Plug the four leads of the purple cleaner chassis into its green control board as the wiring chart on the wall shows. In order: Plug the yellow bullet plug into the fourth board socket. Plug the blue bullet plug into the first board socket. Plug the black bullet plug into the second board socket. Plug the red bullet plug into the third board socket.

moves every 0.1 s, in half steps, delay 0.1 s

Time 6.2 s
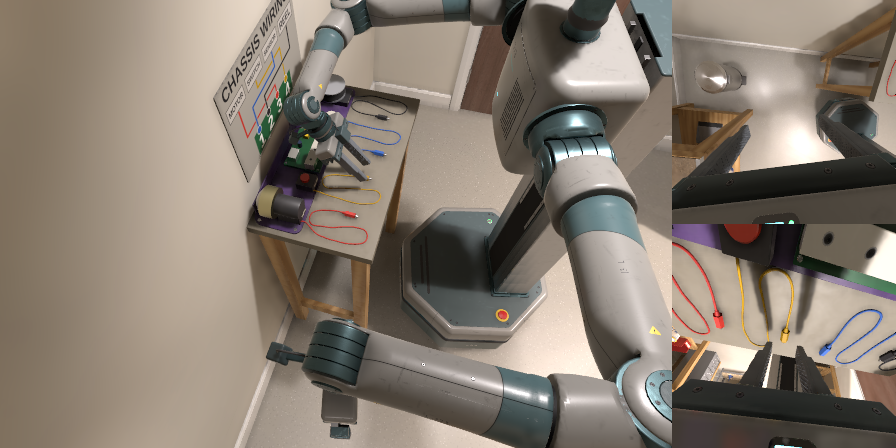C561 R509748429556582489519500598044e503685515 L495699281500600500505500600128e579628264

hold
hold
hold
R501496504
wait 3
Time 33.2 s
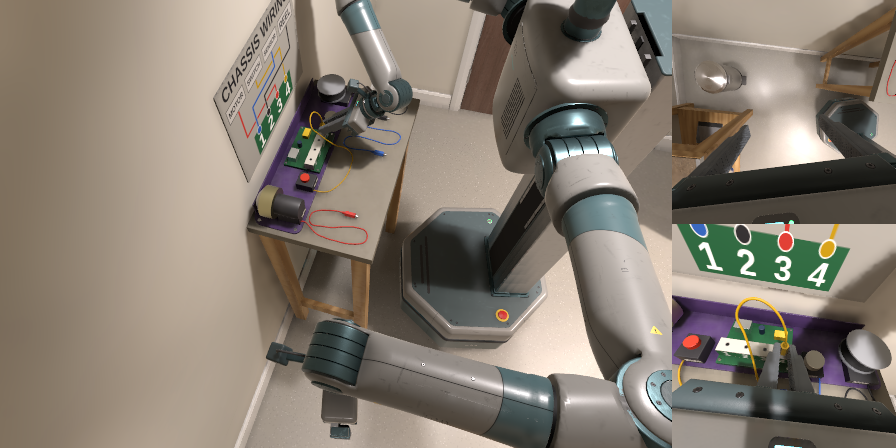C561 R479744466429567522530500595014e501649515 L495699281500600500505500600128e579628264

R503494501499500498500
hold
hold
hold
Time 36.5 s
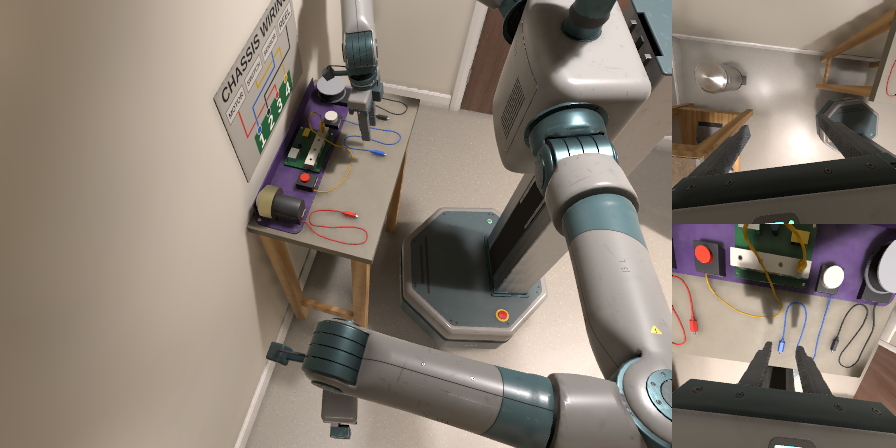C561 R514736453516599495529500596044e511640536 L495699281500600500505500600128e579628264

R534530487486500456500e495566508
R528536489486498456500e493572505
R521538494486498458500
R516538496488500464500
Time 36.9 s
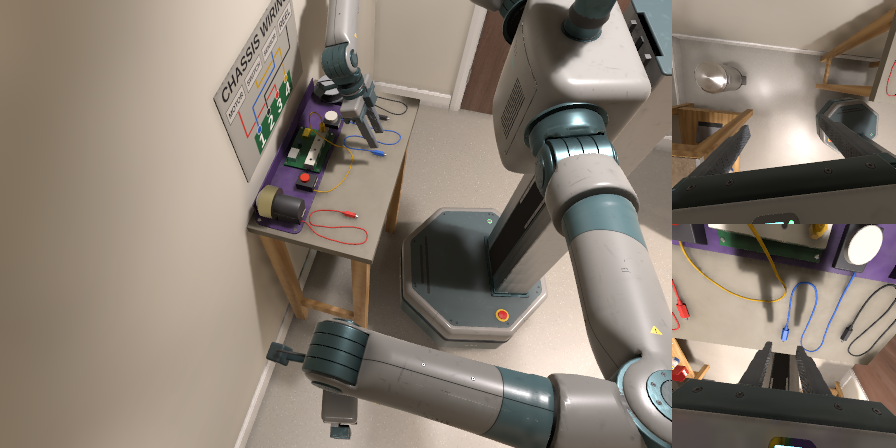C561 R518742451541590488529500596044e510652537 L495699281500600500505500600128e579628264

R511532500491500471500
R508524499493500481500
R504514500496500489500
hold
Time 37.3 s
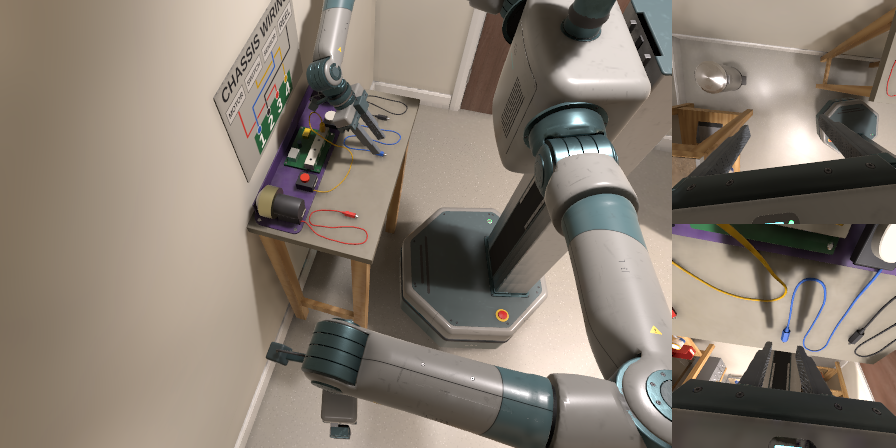C561 R520747451554583484529500596044e510661537 L495699281500600500505500600128e579628264

hold
hold
R503516503498502488477
R503530503493506477500
R503538503493506475500
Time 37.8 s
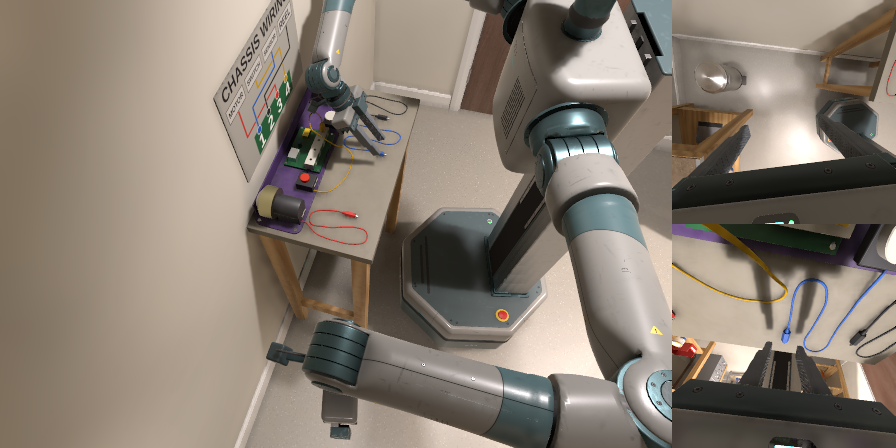C561 R520749450557580483530500596030e510665537 L495699281500600500505500600128e579628264

R501534504494504483500
R501526502496500491500
R503518501
R503510501
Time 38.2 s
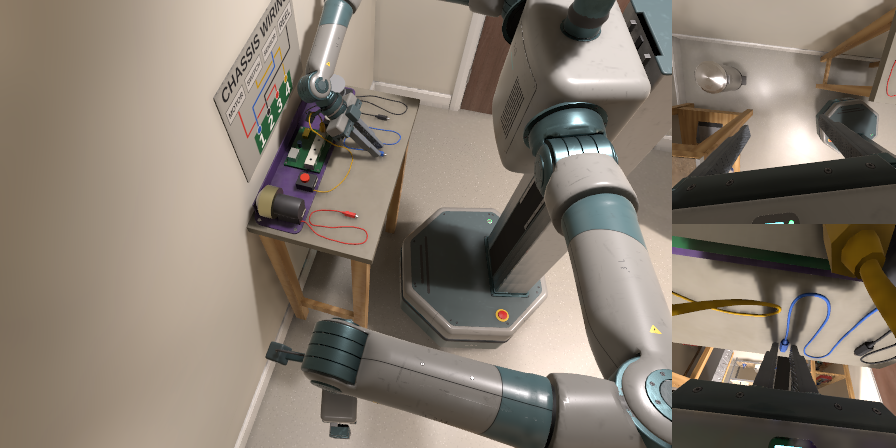C561 R520755451565573479531500595021e510672536 L495699281500600500505500600128e579628264

hold
hold
R501502502501500502479
hold
hold
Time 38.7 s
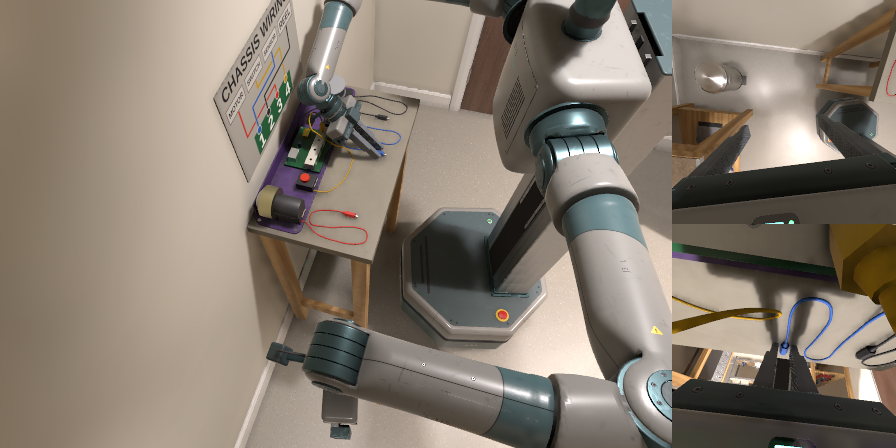C561 R520755451565573479531500595021e510672536 L495699281500600500505500600128e579628264

hold
hold
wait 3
R499484503503502507500e495474498
R494468500506502515500
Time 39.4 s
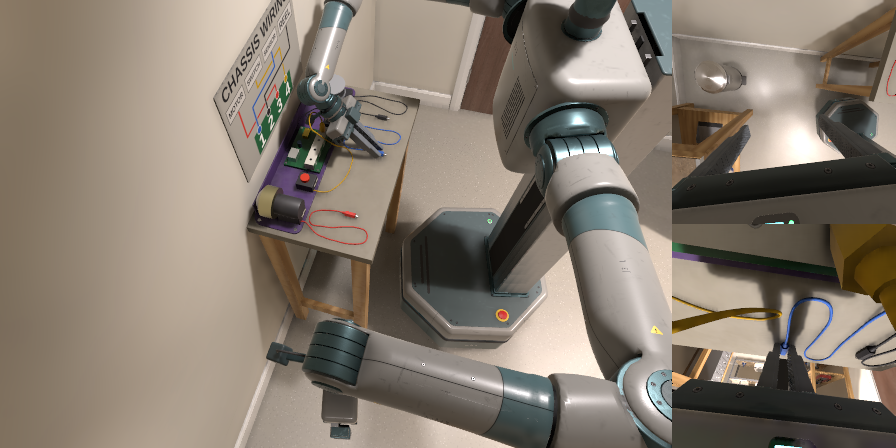C561 R520755451565573479531500595014e510672536 L495699281500600500505500600128e579628264

R483448496508500527500
R474440493512500536500
R462440489514498542500
R452444486514500544500
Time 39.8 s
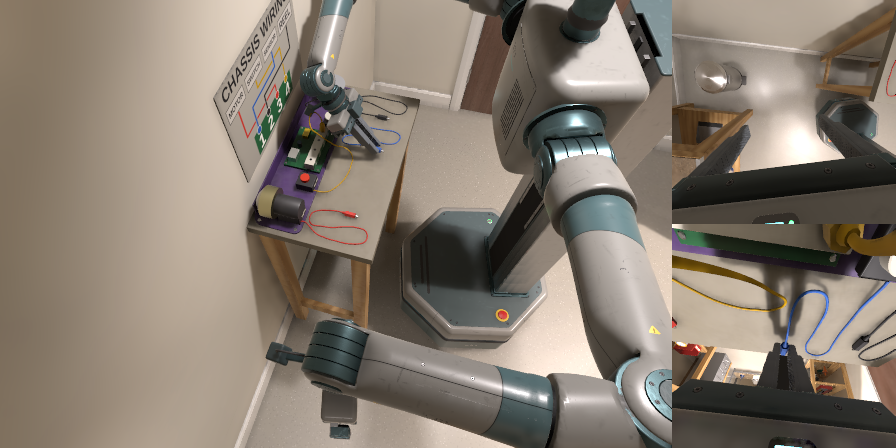C561 R516747450552584483532500595014e509658535 L495699281500600500505500600128e579628264

R442450483514500542500
R434454484512500544500
R430460484512500544500e489424455
R428464484512500544500
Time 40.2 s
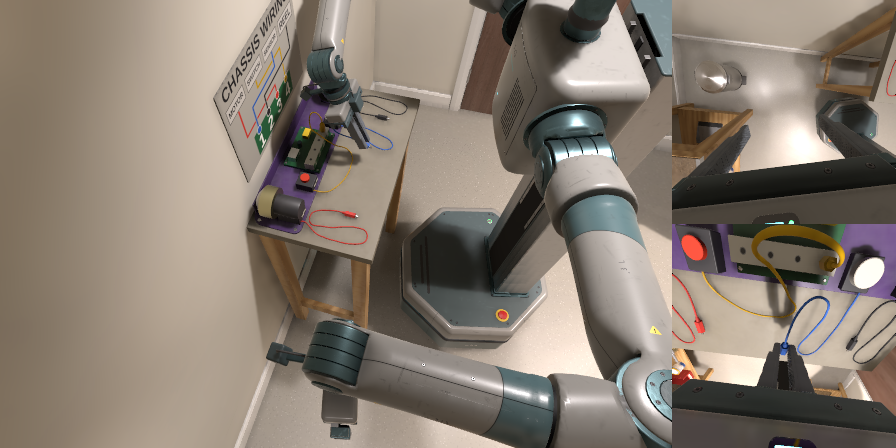C561 R506739447528596491531500595014e507644530 L495699281500600500505500600128e579628264

R427470483514500544500
R425474483514500544500
R427480487515498546500
R429484488515498546500
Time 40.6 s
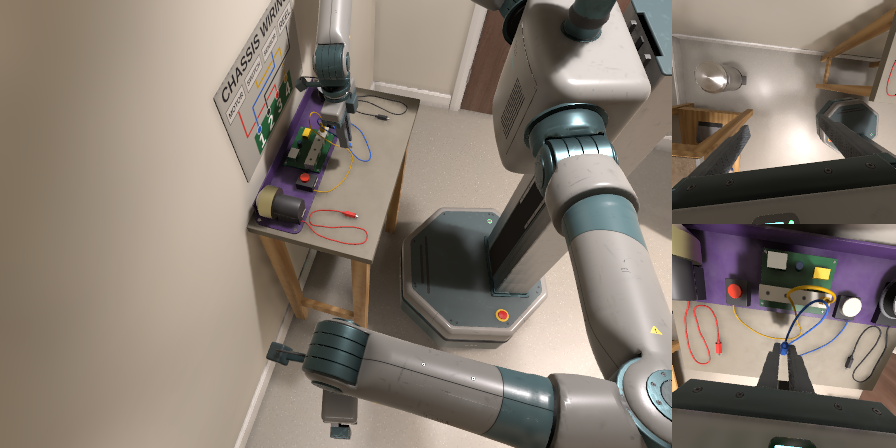C561 R493734444503600499531500595014e505634521 L495699281500600500505500600128e579628264

R434486491515500546500
R439490491512500544500e491466437
R445496495512500544500e490478440
R451500495514500544500e488486434
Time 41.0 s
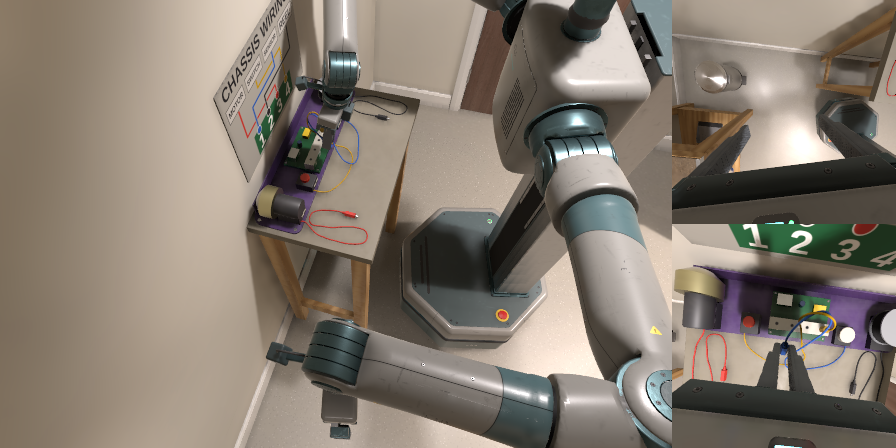C561 R481732442476597508531500595014e504628511 L495699281500600500505500600128e579628264

R459504498514500544500
R465508498515500546500
R472512500515498546500
R479516501514498544500
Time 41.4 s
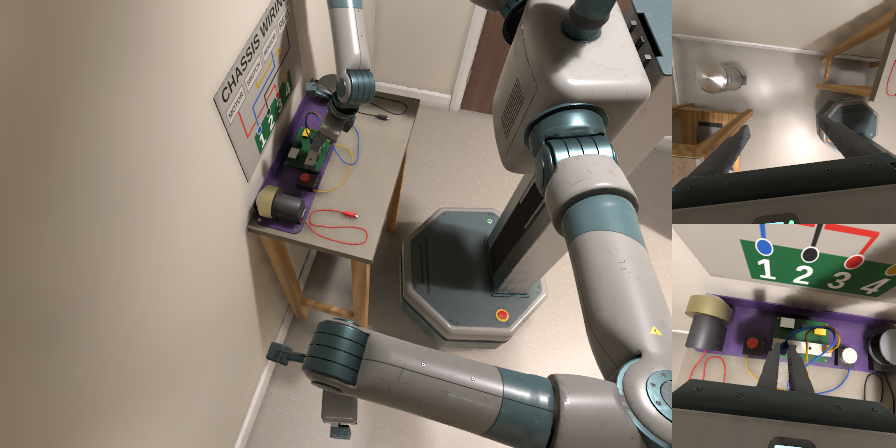C561 R473734441452586516531499595014e501629499 L495699281500600500505500600128e579628264

R487518500513500540500
R494518502511500534500
R498516501508500527500
R501512502505500519500
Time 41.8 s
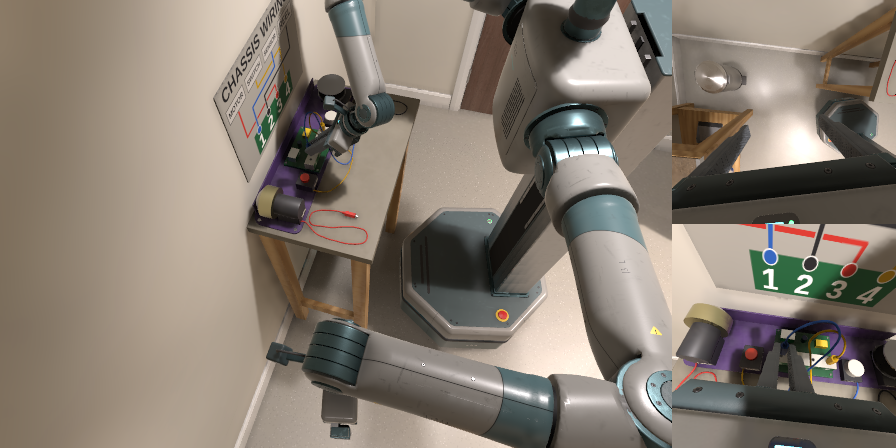C561 R471737441434572522531499595014e499635488 L495699281500600500505500600128e579628264

R503512501
R503510501
hold
hold
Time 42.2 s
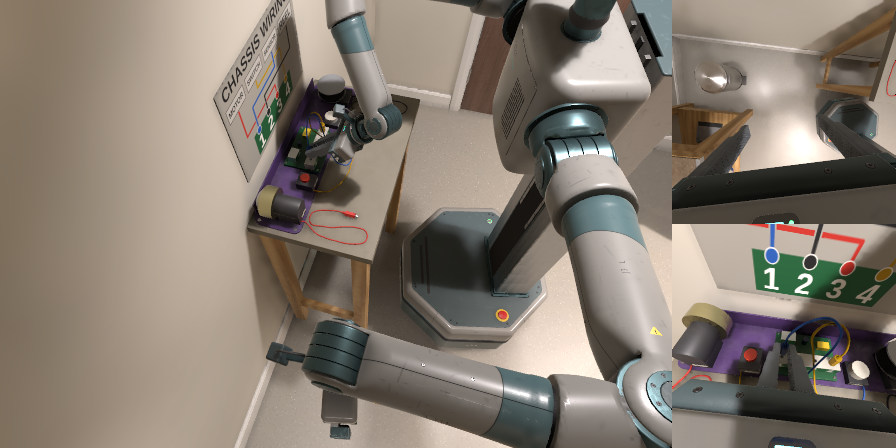C561 R471739441429567523531500595014e498638485 L495699281500600500505500600128e579628264

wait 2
R503500503
R503506503501498502500
R503510501
R503512501
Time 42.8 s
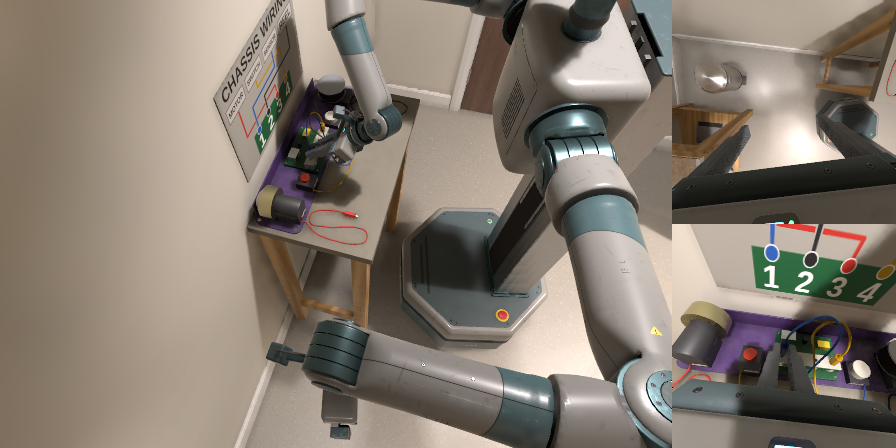C561 R471740441429567523530500595014e498639485 L495699281500600500505500600128e579628264

R503512501
R503512501
R503512501
R501514504
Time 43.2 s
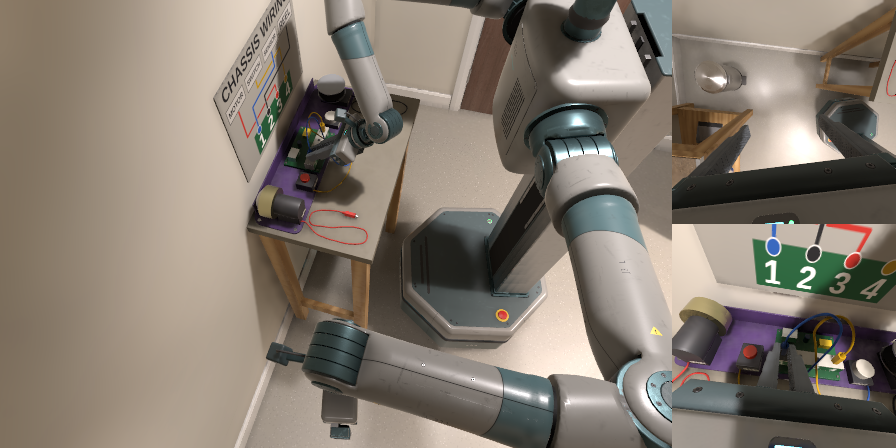C561 R471742441428566523530500595014e497641484 L495699281500600500505500600128e579628264

R501518504
R501520504
R501522504
R501526504
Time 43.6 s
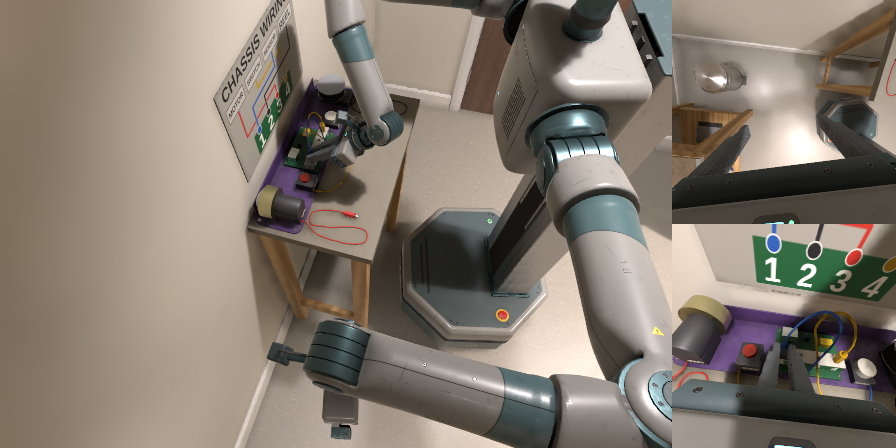C561 R471744441428565523530500595014e497642484 L495699281500600500505500600128e578627264

R501522504
R501500504499500498500
hold
hold
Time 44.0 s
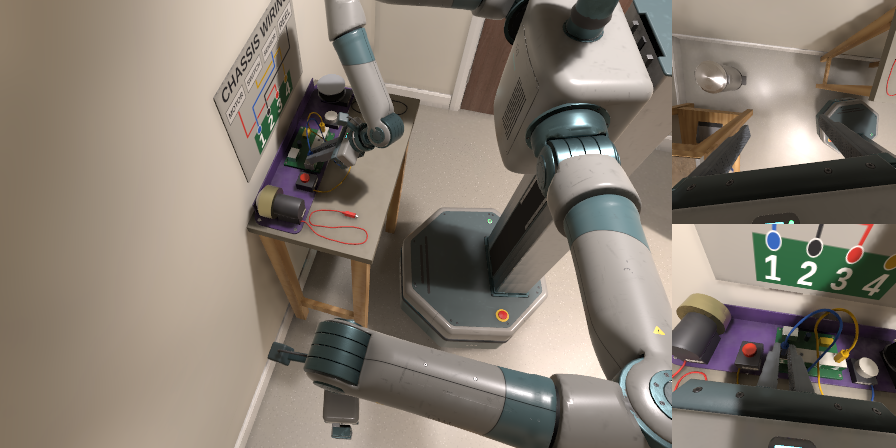C561 R471744441427565523530500595014e497642484 L495699281500600500505500600128e578627264

hold
hold
hold
R501498504499500498500
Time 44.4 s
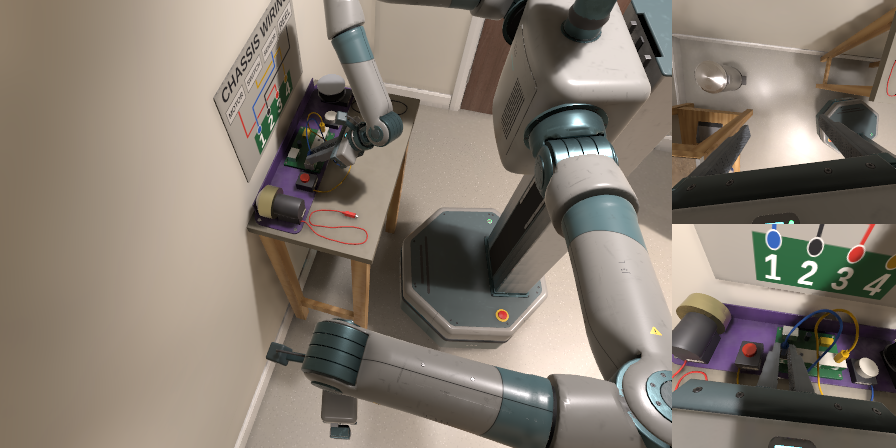C561 R471744441428566522530500595014e497642484 L495699281500600500505500600128e579628264

R501496504
R501494504
hold
hold
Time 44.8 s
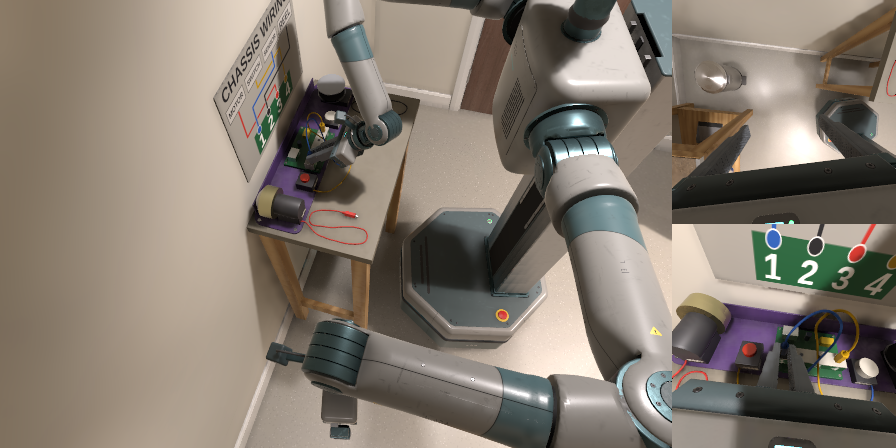C561 R471744441429567522530500596014e497642485 L495699281500600500505500600128e579628264

R503498501
hold
hold
hold
R503498501500500500510
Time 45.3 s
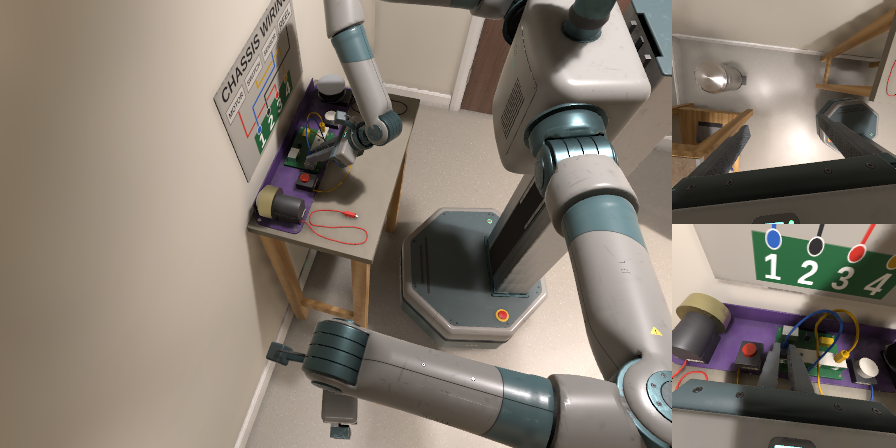C561 R471744441429566522530500595014e497642485 L495699281500600500505500600128e579628264

hold
hold
hold
R507494502499500498500
R520482503497502493500
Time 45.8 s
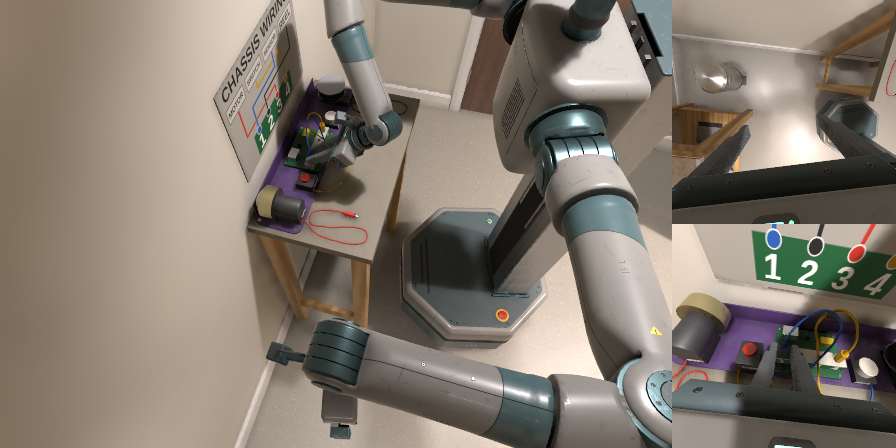C561 R471744440429567522530500595024e497642485 L495699281500600500505500600128e579628264

R536470506494502485500
R554464512489502472500
R563466521488502462520
R568470532486502458500
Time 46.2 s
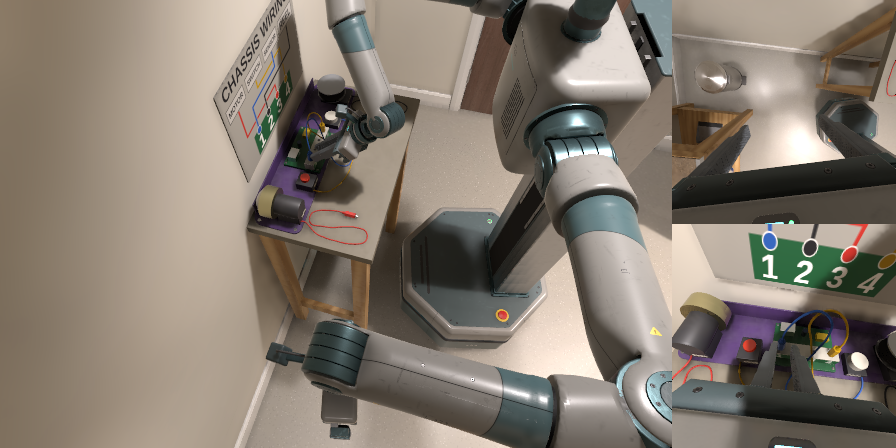C561 R477739441437575520531500595024e499635493 L495699280500600500505500600128e579628264

R571474542484502457500
R574478549483502455500
R575480557483502455500
R578486565485502454500e545478624
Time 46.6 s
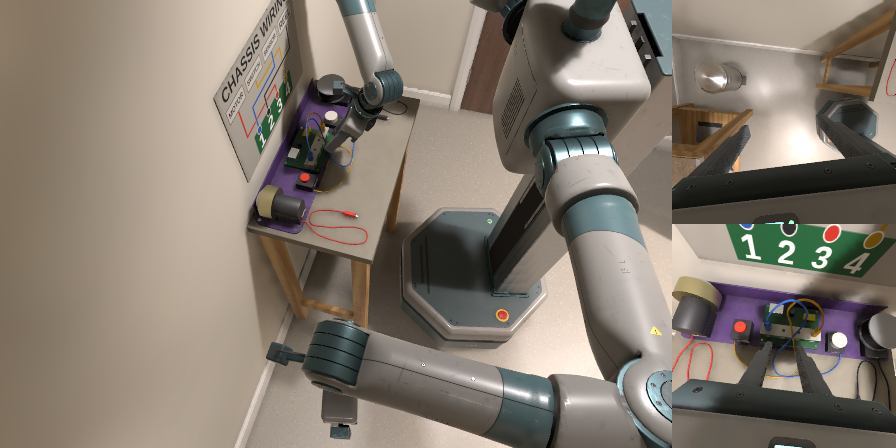C561 R489735448458590513532501595044e504629513 L495699281500600500505500600128e579628264

R577490569485502454500e551484624
R576494572485502454500
R575498574483502455500
R572502573483502455500
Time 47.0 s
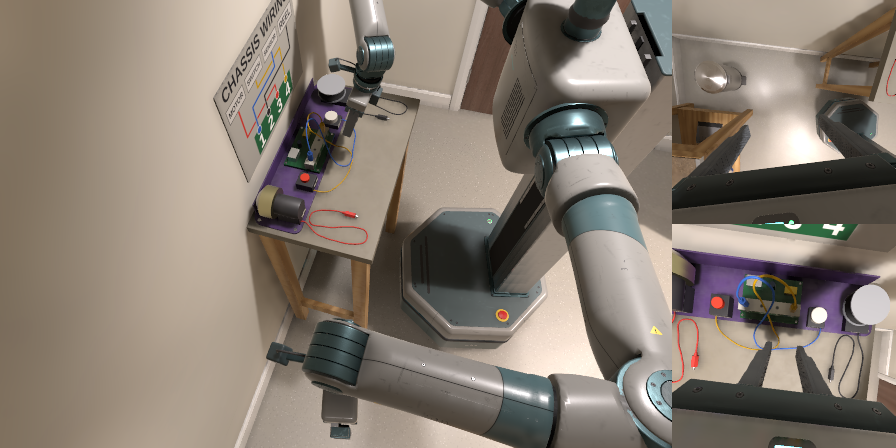C561 R502734460483598505533501594044e514627534 L495699281500600500505500600128e579628264

R571508574483502455500
R565514572485502454500
R560518567485502454500
R556524562486502456500
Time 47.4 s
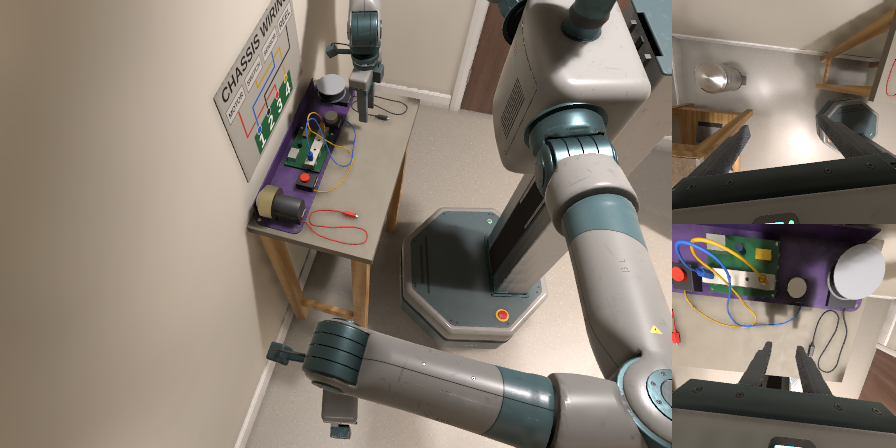C561 R513735472510599495534501594044e525634553 L495699281500600500505500600128e579628264

R549528556486502456500e539552558
R542534550486502456500e526556541
R534536540486502456500e515556529
R526536529486502463500e502556512
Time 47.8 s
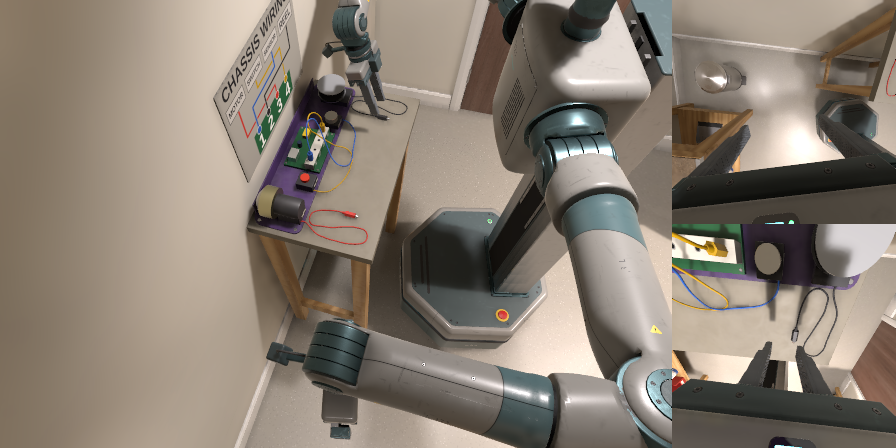C561 R521740482535593486536500593044e531644562 L495699281500600500505500600128e579628264

R517534517488502468500
R510526509492500478500
R506518504496500484500
R503510503
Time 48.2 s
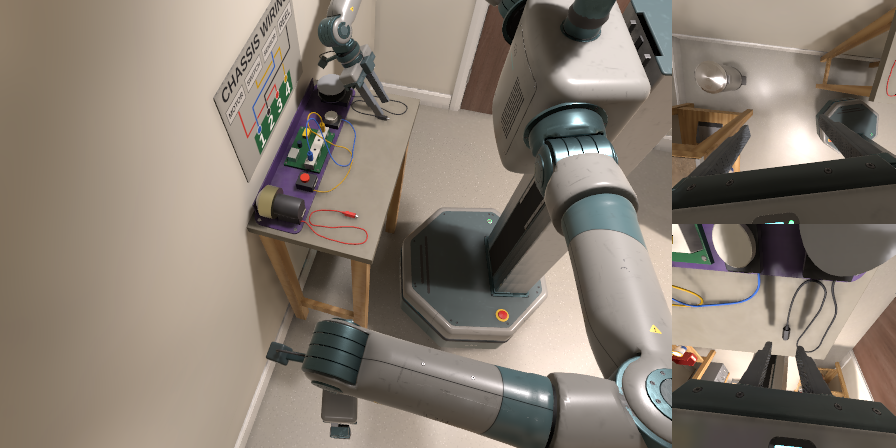C561 R524746485551583480536500593044e530651562 L495699281500600500505500600128e579628264

hold
hold
hold
R501516502494494489477
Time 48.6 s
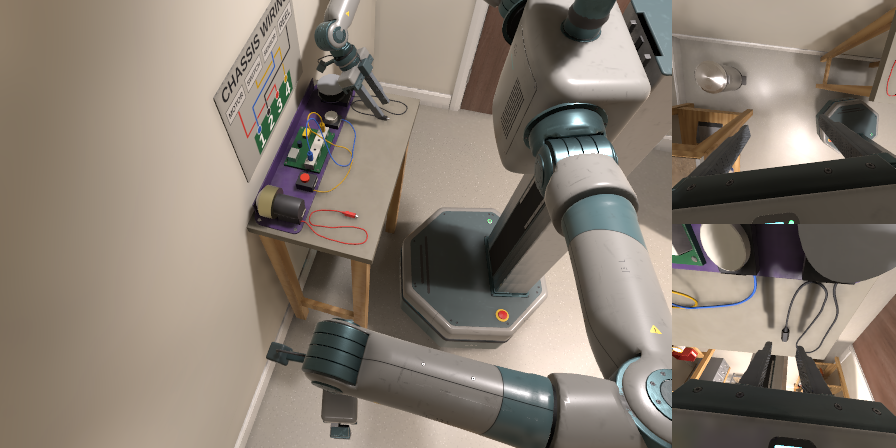C561 R524747485553582480536499593044e529652562 L495699281500600500505500600128e579628264

R501534502490488480500
R499542503489490476500
R499538503493494481500
R501526502
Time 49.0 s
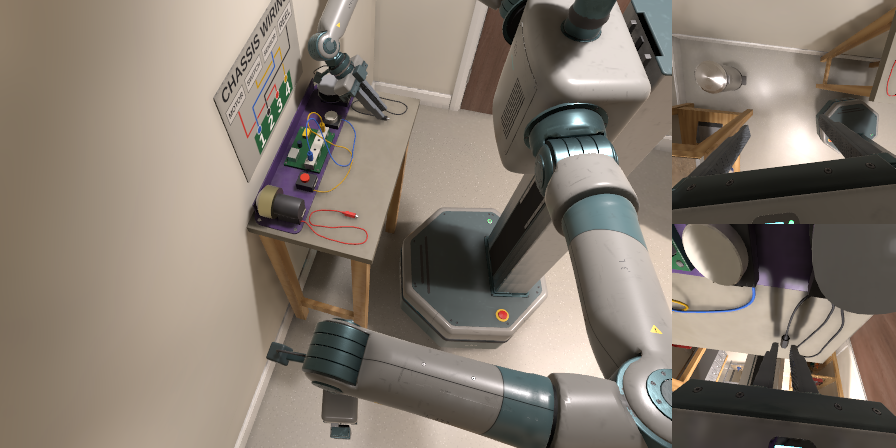C561 R523753485564574479531500595021e525659558 L495699281500600500505500600128e579628264

R505518502
hold
hold
R501502502
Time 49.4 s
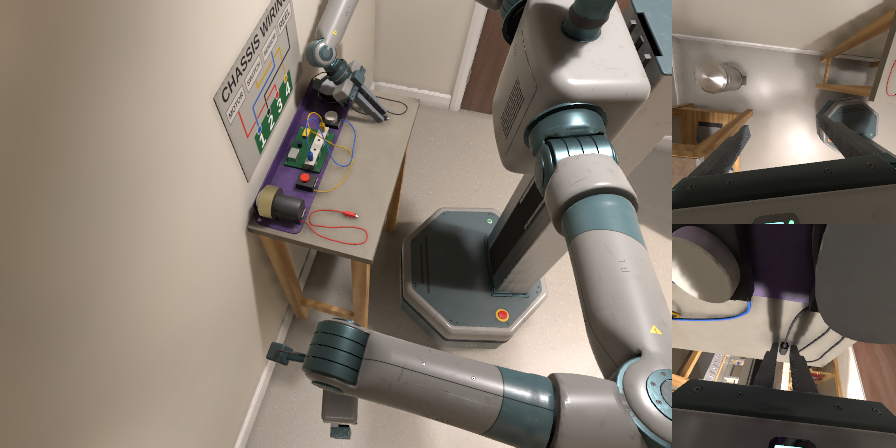C561 R524755485565573479531500595021e524662557 L495699281500600500505500600128e579628264

R501502502500500500479
hold
hold
hold
hold
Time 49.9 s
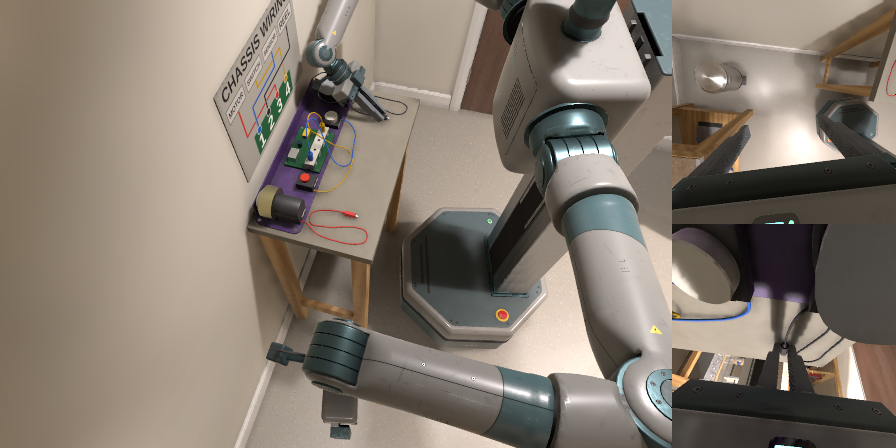C561 R524755485565573479531500595015e524662557 L495699281500600500505500600128e579628264

hold
R499484498501500508500
R493468494504500518500e504458505 Le494496502
R483448483509500529500
R473440474512500536500
R460440462513500540500
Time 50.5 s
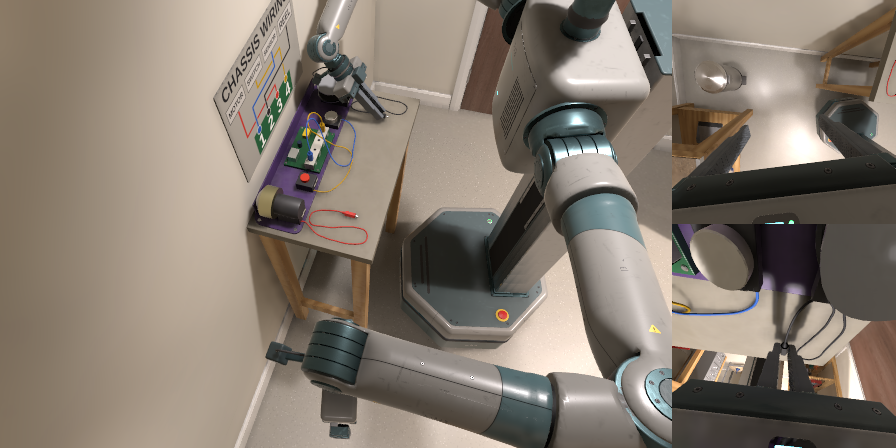C561 R522750483557580481531500595015e525653558 L495699281500600500505500600128e579628264

R451444454514500542500
R440450448514500544500
R433454442512500544500e467428442
R428460439512500544500e464430432
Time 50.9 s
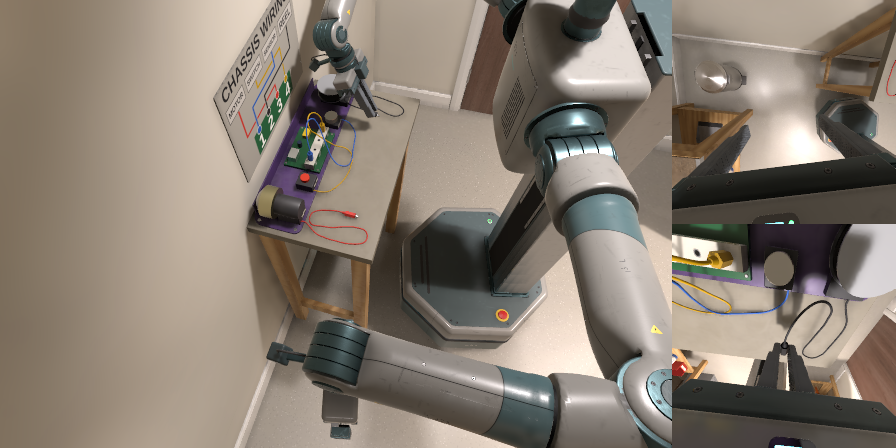C561 R513741475535593489531500595015e521640551 L495699281500600500505500600128e579628264

R425464438512500544500e463434424
R426470440512500544500e464442422
R425472443512500544500
R426478447512500544500
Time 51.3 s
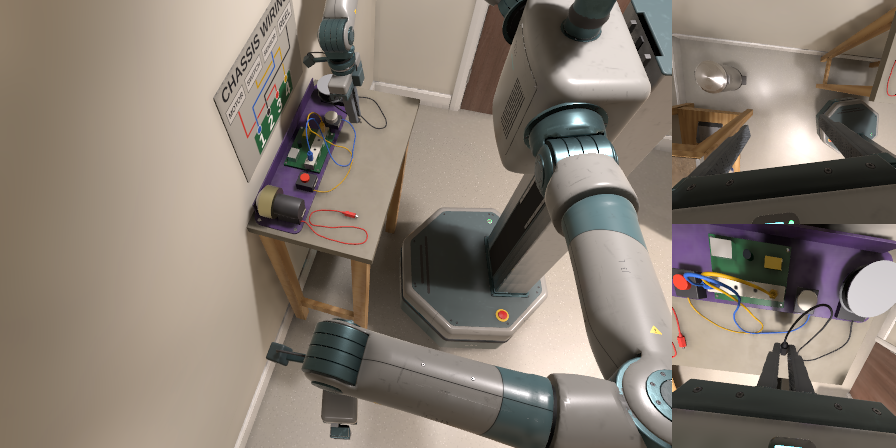C561 R499735464509600497531500595014e515629538 L495699281500600500505500600128e579628264

R429482452512500544500
R433488457512500544500
R436492462513500546500
R443496468515500546500e472482410
